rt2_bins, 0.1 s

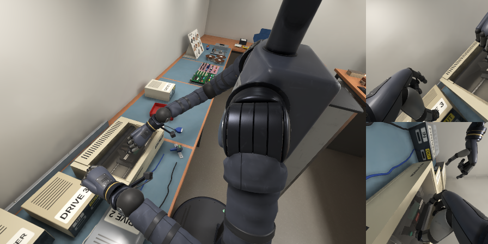R 504 17 112, 64 3 -77, -4 100 0, 43, tips 15 7 124, 15 86 125, 6 44 71, -10 40 63, -21 40 56. L 488 262 183, 57 -6 -82, -78 26 -57, 48, tips 15 -4 124, 15 -90 126, 6 -43 74, -10 -40 66, -22 -39 59. Base. Camera 130 491 764, 21 -74 -63, -93 -35 10

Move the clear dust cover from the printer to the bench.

0 128 128 130 128 128 128 179 128 128 128 128 128 128 128 128 128 128 128 128 128 128 128 128 128 128 128 128 128 128 128 128 128 128 128 128 128 128 128 128 128 128 128 128 128 128 128 128
